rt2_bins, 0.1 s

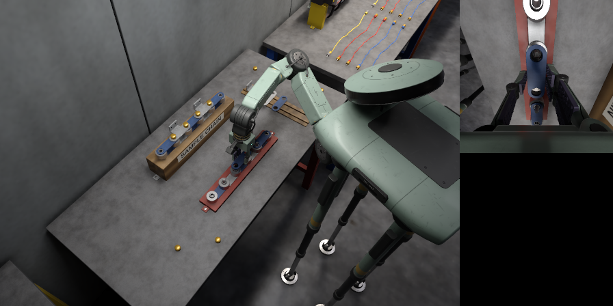R 435 277 88, 0 -1 -100, 96 29 0, 35. Base. Camera -203 782 1259, 47 -33 -81, -58 -82 0

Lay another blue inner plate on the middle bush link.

0 128 128 121 128 128 128 254 128 128 128
